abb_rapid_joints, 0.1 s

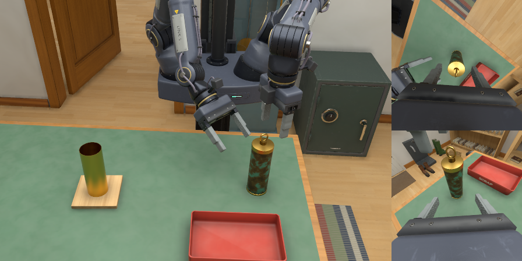R joints -36 45 -28 112 -51 -29 31, 550 9 962, 61 54 -58, 66 -75 0, 90. L joints -11 52 12 50 -29 87 -42, 606 100 1054, 0 0 -100, 91 40 0, 72. Torso joints 529. Base. Camera 1414 -120 1623, -81 2 -59, 2 100 1
T_ROB_R: MoveAbsJ [-35.8,44.7,-28.2,112.0,-51.2,-29.1,30.6], vmax, fine, tool0;
T_ROB_R: g_MoveTo 90.0;
T_ROB_L: MoveAbsJ [-11.5,51.8,12.5,50.4,-28.7,86.6,-42.4], vmax, fine, tool0;
T_ROB_L: g_MoveTo 72.0;
Set_torso [528.9];
Set_base [0.0,0.0,0.0];

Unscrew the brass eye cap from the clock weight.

T_ROB_R: MoveAbsJ [-30.7,50.7,-27.2,108.1,-51.7,-39.7,26.8], vmax, fine, tool0;
T_ROB_L: MoveAbsJ [-13.4,56.0,13.4,43.6,-29.5,89.2,-48.0], vmax, fine, tool0;
Set_base [0.2,0.1,0.0];
